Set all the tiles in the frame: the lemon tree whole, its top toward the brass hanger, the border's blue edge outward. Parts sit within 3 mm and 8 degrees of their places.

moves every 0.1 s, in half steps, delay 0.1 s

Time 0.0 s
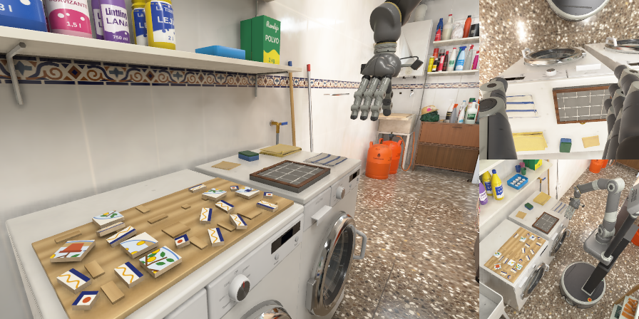C516 R611518452500600500423500436153t500408676i530590678m500590678r470590678e647387383

hold
Ri500503499r500503499
Ri500513494r500513494
Ri500520490r500520490
Ri500528482r500528482
Ri500522485r500522485
Ri500515489r500515489
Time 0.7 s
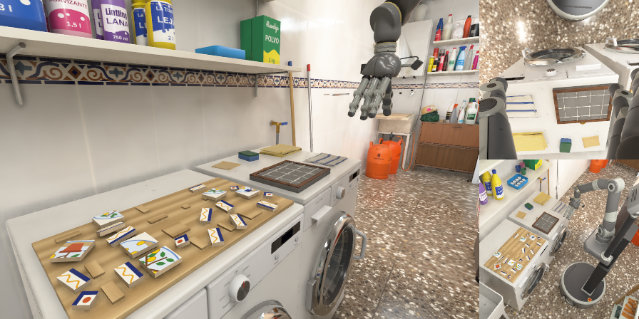C516 R611518452500600500423500436153t500407676i530614666m500590678r470614666e647387383

Ri500507494r500507494
hold
Rt500501500m500499500
R489500495t500509500m500491500
R472502489t500512500m500488500
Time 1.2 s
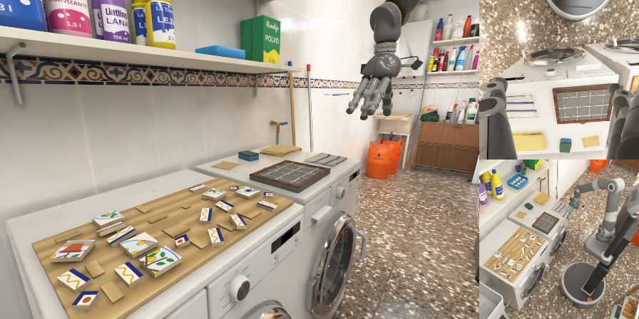C516 R611518452500600500423500436153t500408676i530621660m500589678r470621660e647387383

R461504484t500511500m500489500
R457504483t500509499m500490499
R468502488t500508499m500489499
R487500495t500507499m500489499
Rt500506500m500488500
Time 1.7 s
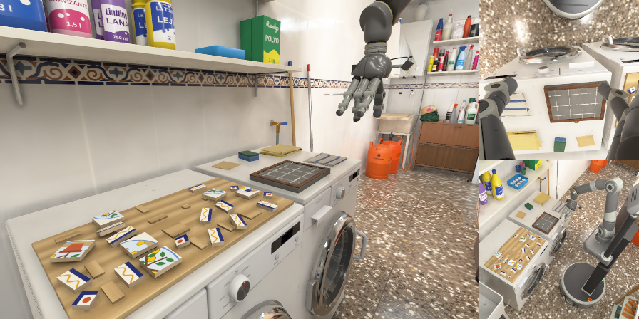C516 R602519448500600500423500436120t500425676i530621660m500568678r470621660e644388384

Rt500507500m500487500
Rt500508500m500487500
Rt500509500m500488500
Rt500509500m500488497 B500500506
Rt500509500m500488492 B500500516
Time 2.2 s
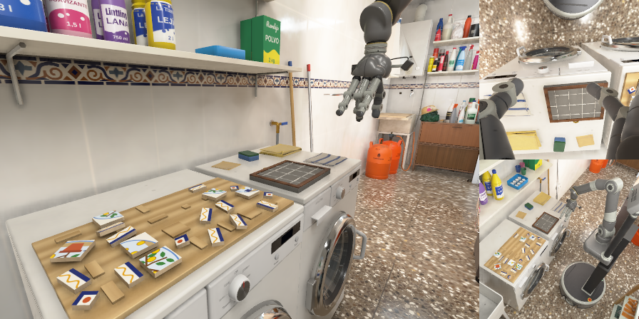C516 R602518448500600500423500436095t500434676i530621660m500552678r470621660e644388384

Rt500509500m500487487 B500500527
R497500497t500510500m500487486 B500500537
Rt500510500m500489490 B500500547
Rt500510499m500490495 B500500556
Rt500512492m500492498 B500500564
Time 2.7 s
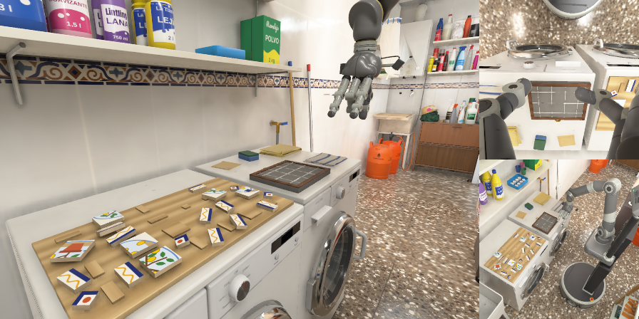C516 R588519439500600500432500426062t500447676i530621660m500531661r470621660e640388382

Rt500512487 B500500569
Rt500512484 B500500574
Rt500511488m500498500 B500500576
Rt500509493 B500500578
Rt500507498 B500500578
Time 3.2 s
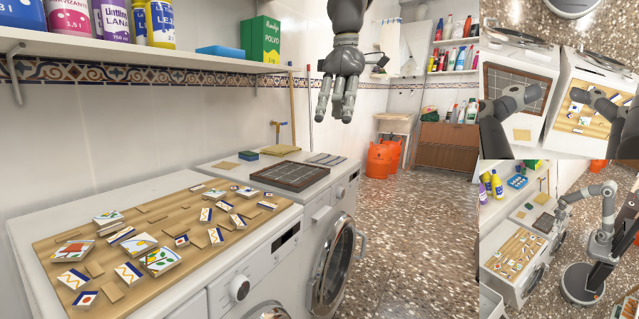C516 R564519416500600500455500411036t500466659i530621660m500525660r470621660e630388375

Rt500506500 B500500576
Rt500501502 B500500572
Rt500503500i500505496r500505496 B500500568
B500500561
Ri500503497r500503497 B500500553
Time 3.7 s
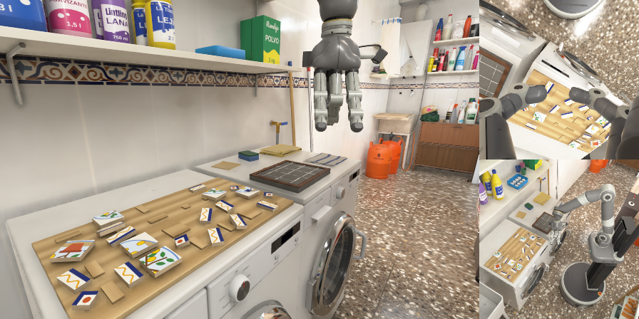C516 R547519384500600500484500401029t500472658i530624658m500524660r470624658e621388363

Rt500502500 B500500544
B500500534
B500500523
B500500512
R501500504 B503500503
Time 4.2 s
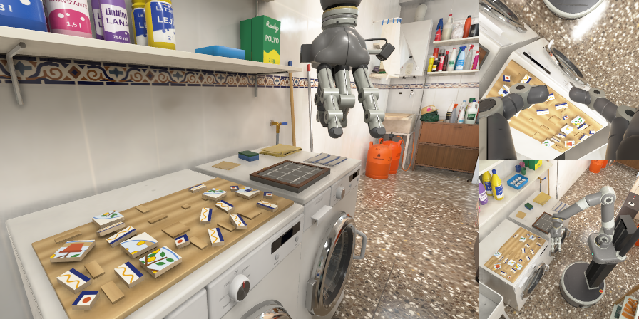C516 R543518370500600500495500400027t500474658i530625657m500524660r470625657e619388358

B513500500
R498500501 B527500499
B540500499
B550500499
B557500500
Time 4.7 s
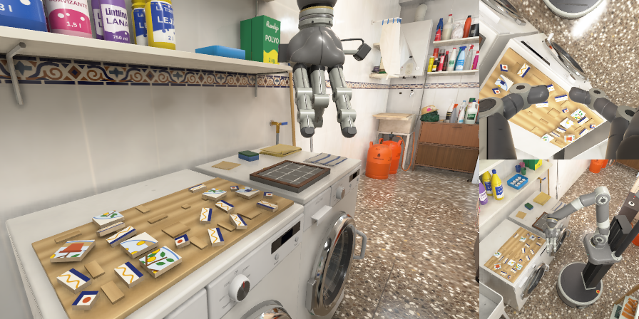C516 R527518372500600500495500400027t500474658i530625657m500524660r470625657e603388359

B560500500
B558500500
B554500500
B546500500
B534500500
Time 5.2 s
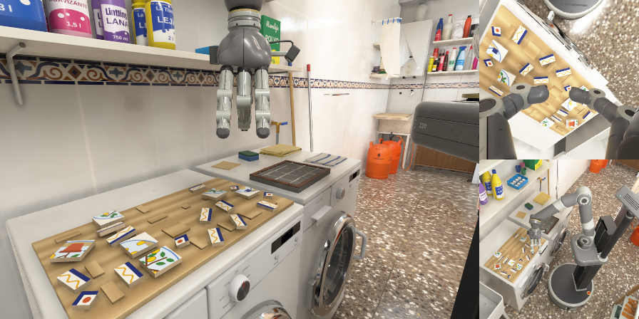C516 R499519373500600500495500400027t500474658i530625657m500524660r470625657e577388360

B521500500
hold
hold
R494500492500494500500t500498500m500502500 B500500500
R479506485500488500500t500489501m500510500
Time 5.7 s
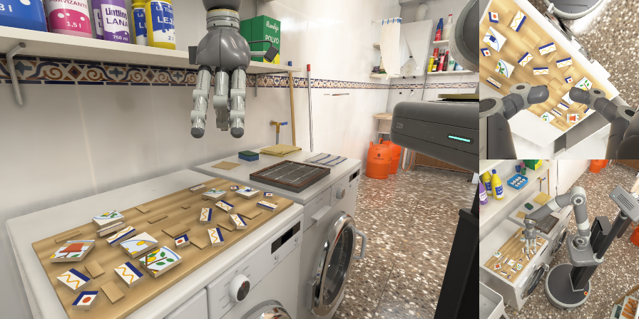C516 R491518373500600500496500400027t500474658i530625657m500524660r470625657e567388361

R463518474500480500500t500488503m500513504
R457528465500472500500
R450542459500468500500
R441554455500464502500
R439566454500462502500
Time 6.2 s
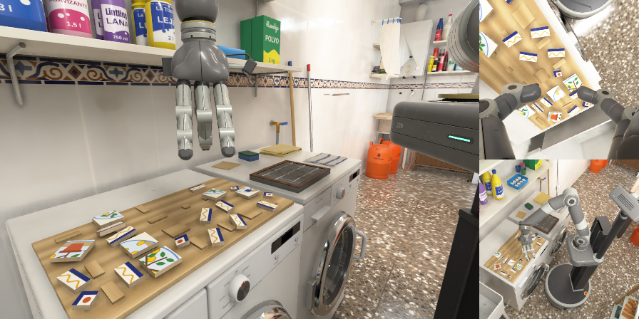C516 R480526364501600500520500402051t500462660i530625657m500537664r470625657e556392364

R442572453500464502500
R442580453500464502500
R440588452500462502500
R439596454500462502500
R441598455500464502500
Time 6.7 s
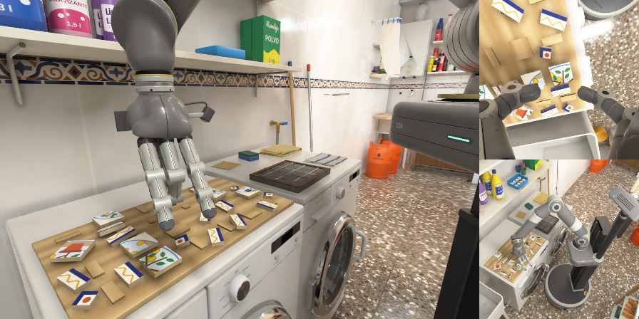C516 R462551350501600500556499417052t500462661i530625657m500537664r470625657e528412368

R448594459500468502500
R457582467500472502500
R467558475499478504500
R476536482499486504500
R486524490500492502500
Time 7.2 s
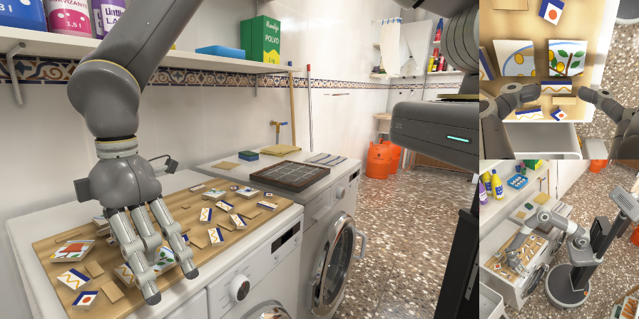C516 R451570342501600499573499432052t500462661i530625657m500537664r470625657e515428366

R493522494500494502500
R497512497
hold
R500500500
hold
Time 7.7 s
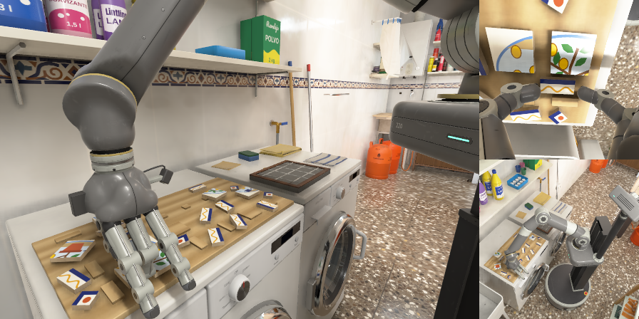C516 R450573341500600499576499435052t500462661i530625657m500537664r470625657e512431365

hold
hold
R500504500
R498508500
R497512497
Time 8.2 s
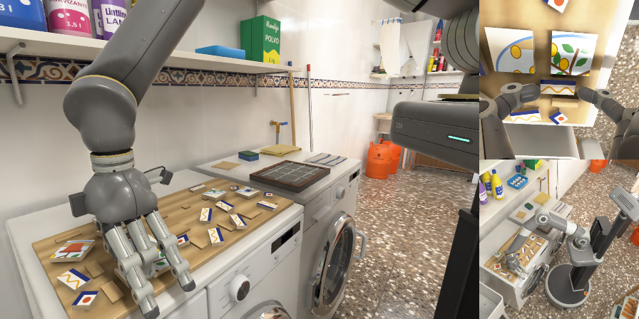C516 R449574341500600499576499435052t500462661i530625657m500537664r470625657e511432365

R499512498t500503498m500496496
R500510500t500506497m500495496
Rt500505497
R500502500m500497499
Rt500498501i500499501m500496498r500499501
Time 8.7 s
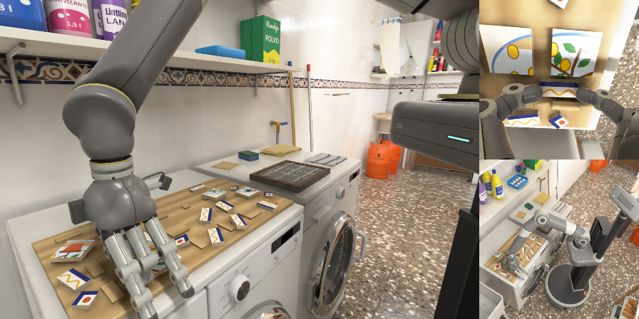C516 R449576340500600499576499435046t500465659i530625657m500534661r470625657e510434365

Rt500500501i500495504m500492497r500495504
Rt500504500i500493506m500489496r500493506
Rt500506499i500492506r500492506
Rt500507498i500492506m500490497r500492506
R500496502t500507497i500492506r500492506
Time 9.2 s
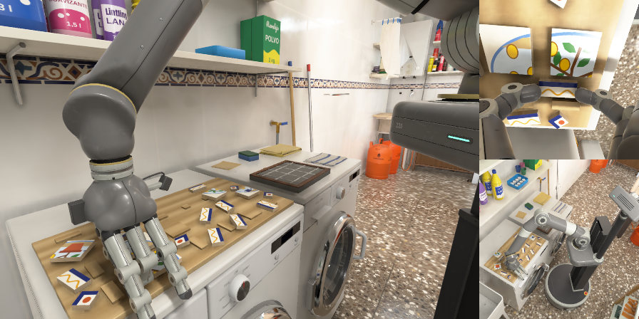C516 R449576340500600499576499435046t500463660i530617663m500532660r470617663e510434365

R500490500i500492505r500492505
R500484500i500492505r500492505
R500480500i500492505r500492505
R500478500i500492505r500492505
R500480500i500492505r500492505
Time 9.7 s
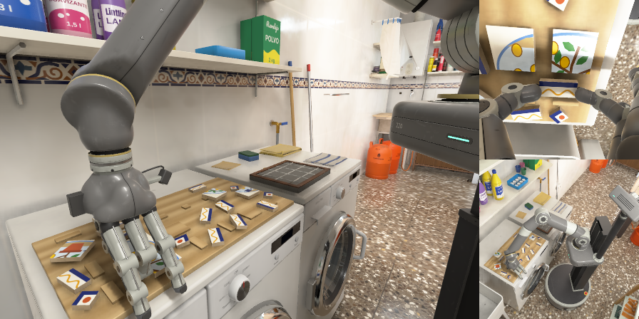C516 R449572340500600499576499435046t500463660i530604671m500532660r470604671e512431365

R500486500i500491504r500491504
hold
R500500500500502498500
hold
R500500500500500500500
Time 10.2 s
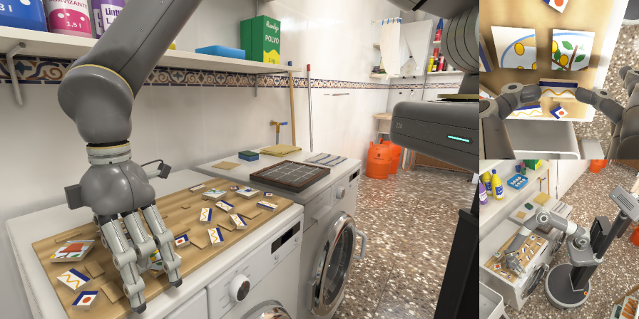C516 R449571340501600499575499434046t500463660i530595676m500532660r470595676e513430365

R502498500
R510486511500504500500
R520476521500508500500
R537474542500516500500
R555480561500524500500
